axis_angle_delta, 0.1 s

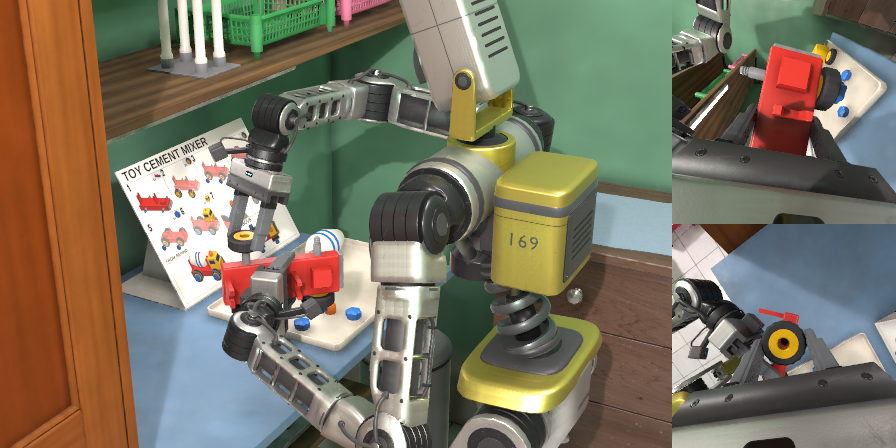R 395 129 259, 11 32 -94, 94 -33 0, 56. L 343 86 178, 26 -97 0, 0 0 -100, 70. Base. Camera -505 1361 913, 47 -79 -38, -86 -50 -1

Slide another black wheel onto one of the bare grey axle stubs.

right position: -0.1 -0.1 -0.9; gripper: 4.7
left position: 0.0 0.0 0.1; rotation: -0.68 -0.73 -0.03 0.1; gripper: 6.0
base: 0.0 0.0 0.0
